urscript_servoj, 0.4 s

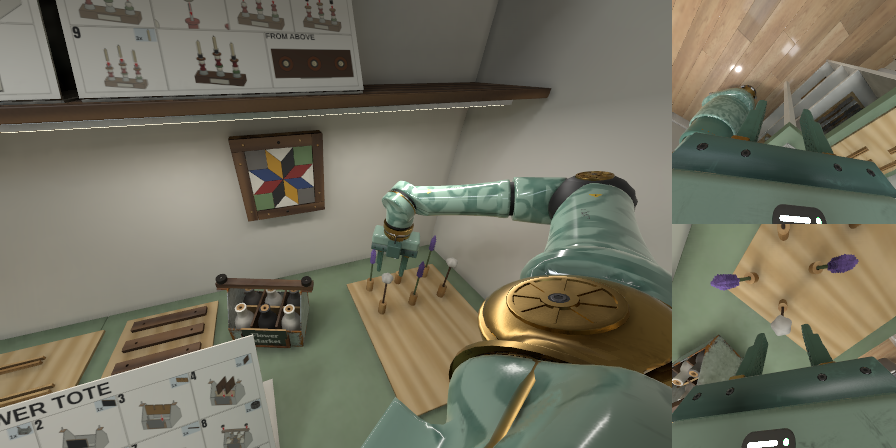R joints 62 93 -75 110 -120 88 -125, 333 -499 1001, 1 0 -100, -89 -45 0, 48. L joints 98 93 -106 98 -120 94 -109, 343 558 1014, 0 1 -100, 100 6 0, 48. Torso joints 408. Base. Head -45 34. Camera 106 -63 1464, 59 -59 -56, -71 -71 0
servoj([1.0883, 1.6258, -1.3008, 1.9222, -2.0975, 1.5347, -2.1780]) # right
rq_move(143) # right
servoj([1.7097, 1.6186, -1.8447, 1.7137, -2.1019, 1.6349, -1.8955]) # left
rq_move(144) # left
set_torso([0.408])
set_base([0.000, 0.000, 0.0000])
set_head([-0.7837, 0.5936])

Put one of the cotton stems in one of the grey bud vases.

servoj([1.0542, 1.5866, -1.3267, 1.8769, -2.0919, 1.4706, -2.1583]) # right
rq_move(142) # right
set_base([0.000, 0.000, 0.0002])
set_head([-0.7826, 0.5936])
